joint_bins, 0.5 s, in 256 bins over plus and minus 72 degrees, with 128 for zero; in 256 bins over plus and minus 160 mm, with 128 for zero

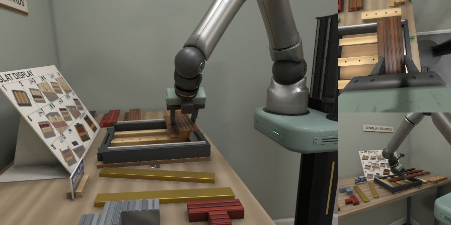R joints -38 33 -10 108 -27 60 -42, 465 121 938, -1 -55 -83, -100 2 0, 55. Torso joints 527. Base. Camera 598 884 1150, -11 -97 -23, -99 12 -3

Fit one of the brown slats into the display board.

128 132 128 128 127 124 130 105 128 128 128 128
